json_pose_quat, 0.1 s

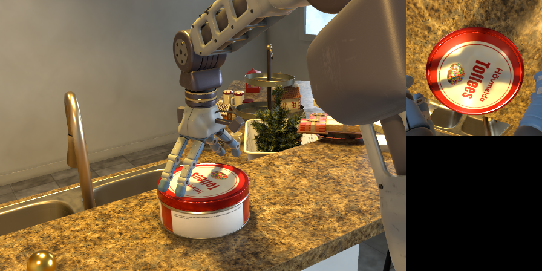R 755 9 91, 3 2 -100, -43 90 0, 126, tips 18 -101 127, 18 101 129, -18 103 129, -18 -98 133. Camera 29 419 477, 82 -47 -34, -51 -86 -5
{"arm": {"position": [0.755, 0.009, 0.091], "rotation": [0.018, -0.221, 0.975, 0.005], "gripper": 0.126, "thumb": [0.018, -0.101, 0.127], "index": [0.018, 0.101, 0.129], "middle": [-0.018, 0.103, 0.129], "ring": [-0.018, -0.098, 0.133]}}

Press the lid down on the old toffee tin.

{"arm": {"position": [0.756, 0.010, 0.075], "rotation": [0.019, -0.221, 0.975, 0.005], "thumb": [0.018, -0.102, 0.127], "index": [0.018, 0.102, 0.128], "middle": [-0.018, 0.102, 0.128], "ring": [-0.018, -0.102, 0.128]}}
